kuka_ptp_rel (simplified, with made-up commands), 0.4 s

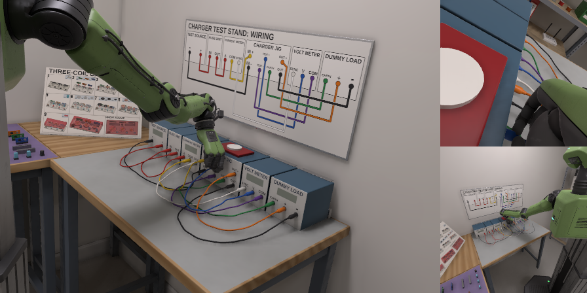R joints 41 32 39 -104 128, 466 -524 63, 12 4 -99, -89 -43 -12, 0, tips 13 41 105, 18 57 108, 7 45 63, -10 43 56. Torso joints 824. Base. Camera -720 -389 536, 94 -12 -31, -9 -99 11

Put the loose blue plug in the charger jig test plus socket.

PTP_REL {A1 -2.42, A2 -0.39, A3 3.95, A4 -2.63, A5 0.36}
